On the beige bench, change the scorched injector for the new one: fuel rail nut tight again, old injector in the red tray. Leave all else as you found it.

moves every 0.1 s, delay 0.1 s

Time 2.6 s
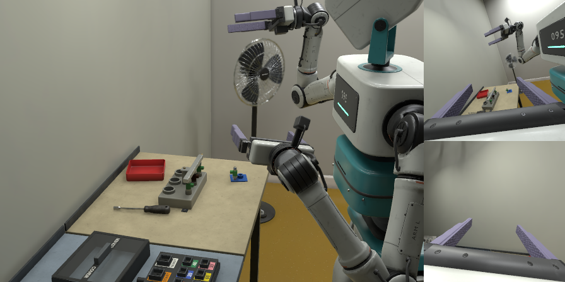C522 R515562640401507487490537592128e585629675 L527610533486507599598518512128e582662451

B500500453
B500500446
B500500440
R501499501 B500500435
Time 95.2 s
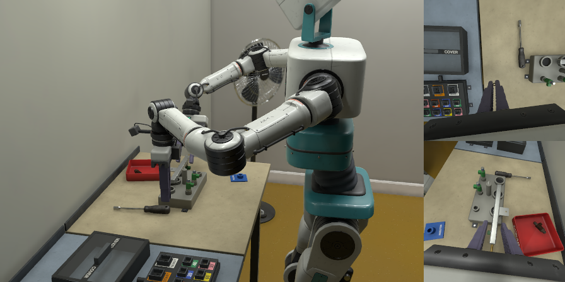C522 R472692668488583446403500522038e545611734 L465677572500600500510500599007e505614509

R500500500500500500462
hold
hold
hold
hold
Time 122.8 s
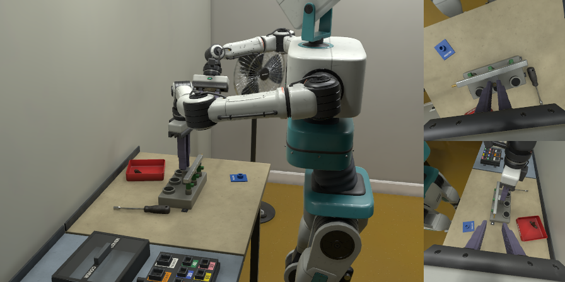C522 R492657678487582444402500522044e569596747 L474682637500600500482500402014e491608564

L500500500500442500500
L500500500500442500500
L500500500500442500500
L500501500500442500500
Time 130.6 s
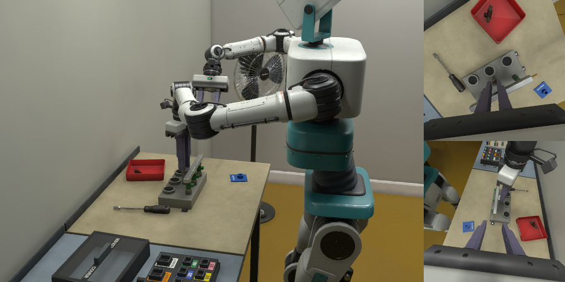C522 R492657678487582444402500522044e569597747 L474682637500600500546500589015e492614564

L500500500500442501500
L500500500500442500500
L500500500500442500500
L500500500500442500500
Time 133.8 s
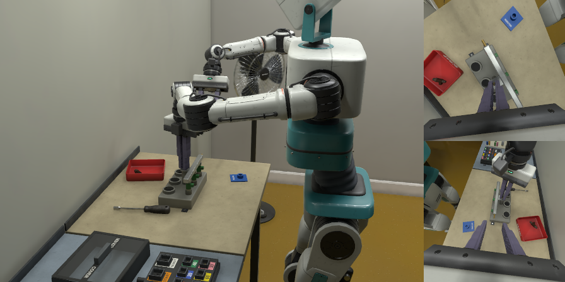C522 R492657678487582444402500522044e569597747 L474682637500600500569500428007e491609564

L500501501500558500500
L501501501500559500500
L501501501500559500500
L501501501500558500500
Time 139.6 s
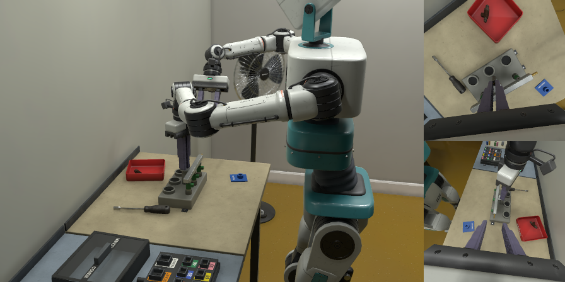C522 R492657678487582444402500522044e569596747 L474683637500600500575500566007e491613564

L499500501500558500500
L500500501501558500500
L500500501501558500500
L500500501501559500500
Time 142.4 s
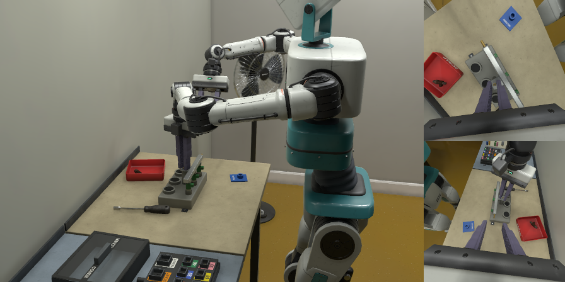C522 R492657678487582444402500522044e569596747 L474683637500600500587500451014e491610564

L500500500500445500500
L500500500500444500500
L500500500500444500500
L500500500500444500500
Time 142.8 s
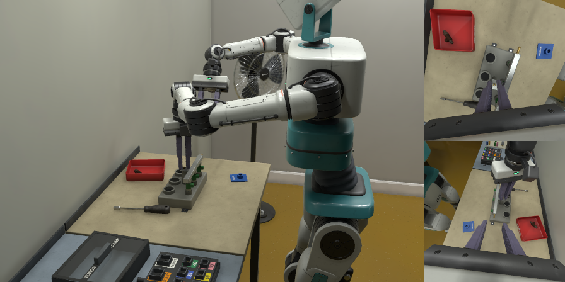C522 R492657678487582444402500522044e569596747 L474683637500600500591500541014e492613564

L500500500500444500500
L500500500500444500500
L500500500499444500500
L500501500499445500500
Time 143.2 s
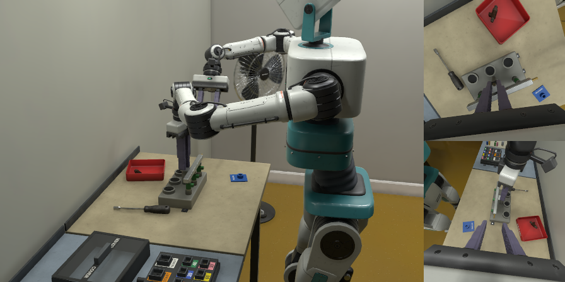C522 R492657678487582444402500522044e569596747 L474683637500600500540500592014e492614564

L500500501500448500486
L500500500500467500500
hold
hold
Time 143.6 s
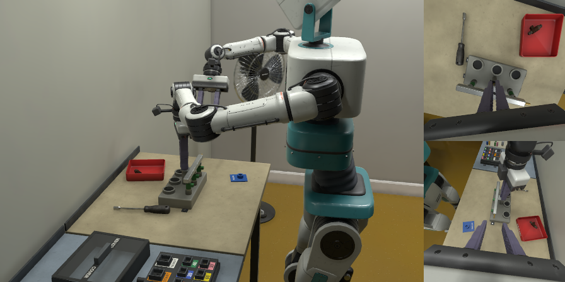C522 R492657678487582444402500522044e569596747 L474683637500600500481500598008e492616565

L500500501500504500500
L500500501500522500500
L500500501500542500500
L500500501501551500500
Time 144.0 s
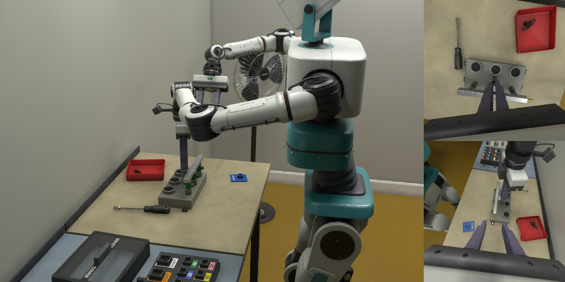C522 R492657678487582444402500522044e569596747 L474683637500600500512500599007e492615565

L500500501501553500500
L500500501501553500500
L500500501501552500500
L500500501501552500500
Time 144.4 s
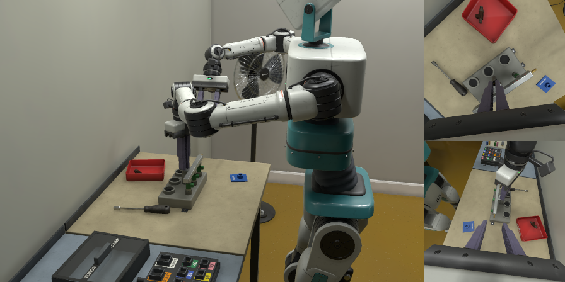C522 R492657678487582444402500522044e569596747 L474683637500600500573500568007e492613565

L500500501501553500500
L500500501500553500500
L500500501500551500500
L500500501500542500500
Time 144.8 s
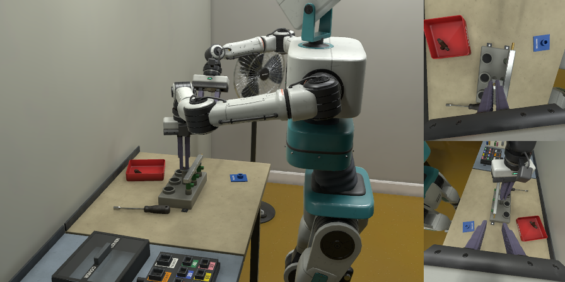C522 R492657678487582444402500522044e569596747 L474683637500600500599500487007e491610564

L500500501500530500500
L500500501500516500500
hold
L500500501500501500500
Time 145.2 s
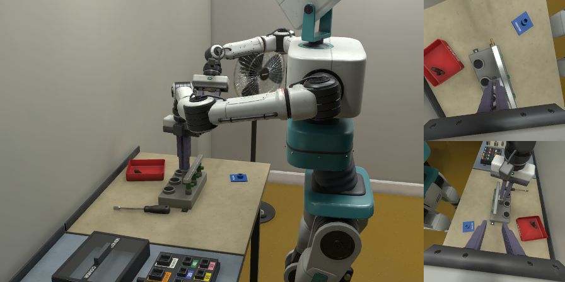C522 R492657678487582444402500522044e569596747 L474683637500600500592500460007e491610564

hold
hold
L500500501500514499500
L500500501500526499500
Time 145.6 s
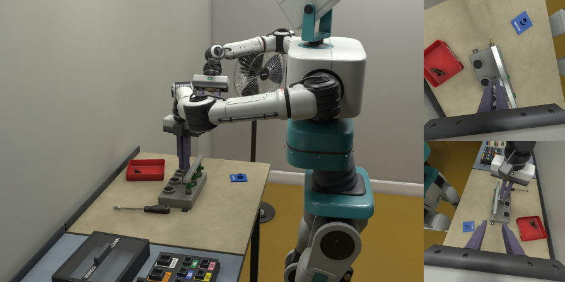C522 R492657678487582444402500522044e569596747 L474683637500600500588500452007e491610565

L500500501500519500500
L500500501500507500500
hold
hold
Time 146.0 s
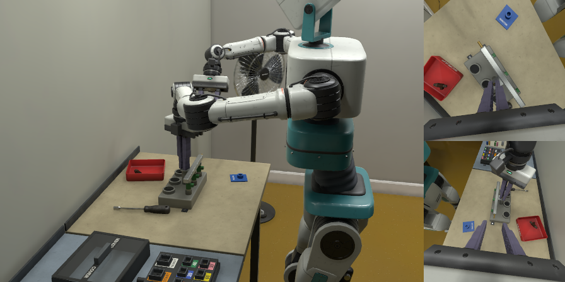C522 R492657678487582444402500522044e569596747 L474683637500600500578500437007e491609565

L500500501500514500500
L500500501500526500500
L500500501500519500500
L500500501500507500500
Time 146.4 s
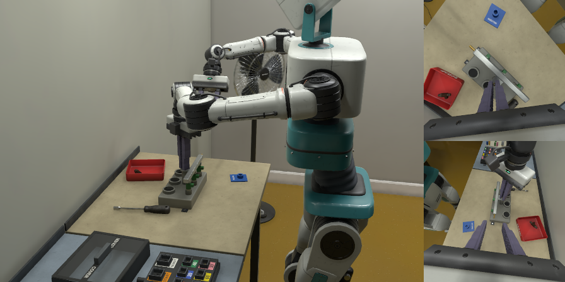C522 R492657678487582444402500522044e569596747 L474683637500600500560500420007e491609565

hold
hold
L500500501501514500500
L500500501501526500500
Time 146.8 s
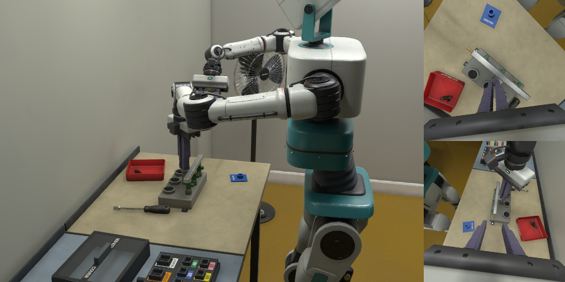C522 R492657678487582444402500522044e569596747 L474683637500600500557500418007e491609565

L500500501500519500500
L500500501500507500500
hold
hold
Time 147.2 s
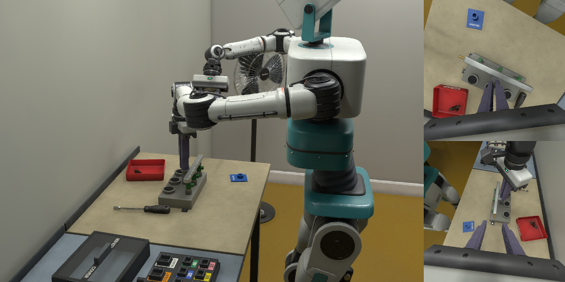C522 R492657678487582444402500522044e569596747 L474683637500600499536500407007e491608565

L500500501501514500500
L500500501501526500500
L500500501501520500500
hold
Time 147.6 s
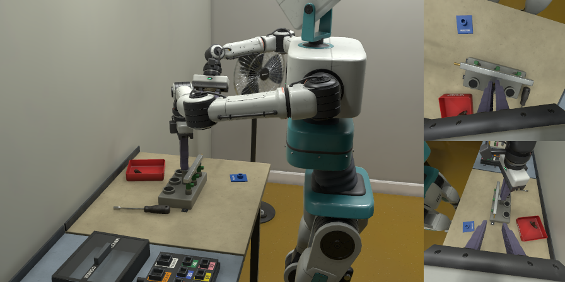C522 R492657678487582444402500522044e569596747 L474683637500600500513500401007e491608564

L500500501500502500500
hold
hold
L500500501501514500500
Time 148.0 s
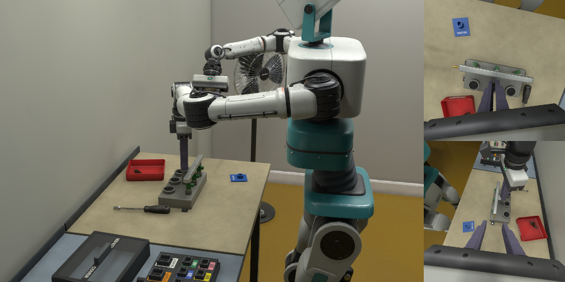C522 R492657678487582444402500522044e569596747 L474683637500600499511499401007e491608565

L500500501501526500500
L500500501500520500500
L500500501500508500500
hold
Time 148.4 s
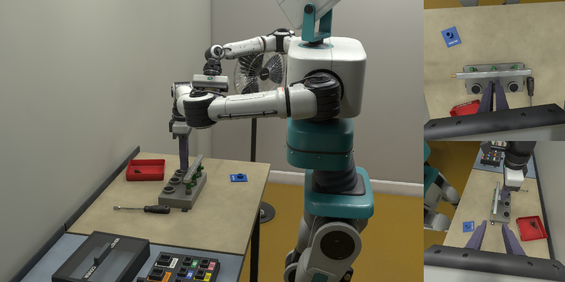C522 R492657678487582444402500522044e569596747 L474683637500600499486499401007e491607565

hold
L500500501501515500500
L500500501501527500500
L500500501500521500500
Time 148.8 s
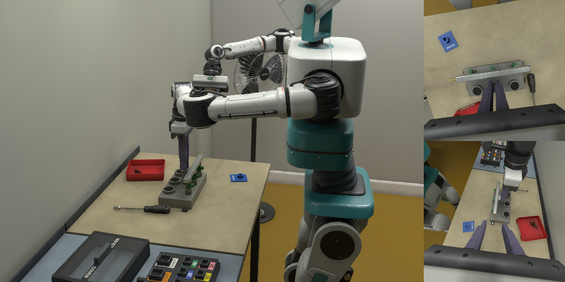C522 R492657678487582444402500522044e569596747 L474683637500600500467500406007e490607564

hold
hold
hold
L500500501501515500500
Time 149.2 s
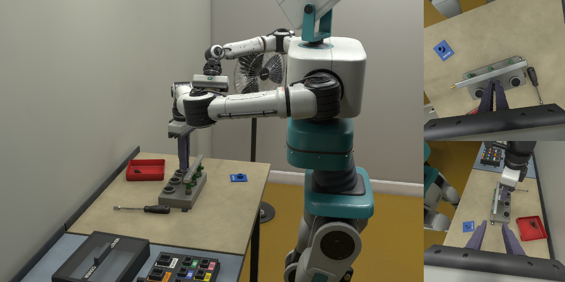C522 R492657678487582444402500522044e569596747 L474683637500600500461500408007e490607565

L500500501501528500500
L500500501500521500500
L500500501500509500500
hold
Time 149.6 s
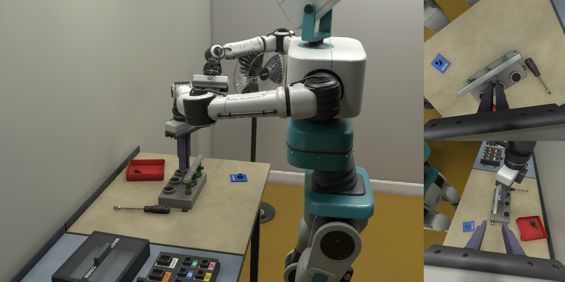C522 R492657678487582444402500522044e569596747 L474683637500600500439500421007e490606565

hold
L500500501501515500500
L500500501500527500500
L500500501500522500500
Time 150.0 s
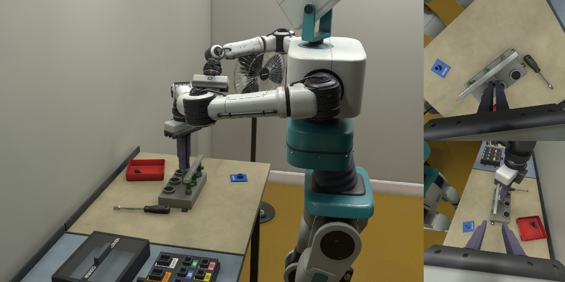C522 R492657678487582444402500522044e569596747 L474683637500600500425500434008e490606565

hold
hold
hold
L500500501501501500510
L500500501501501500507
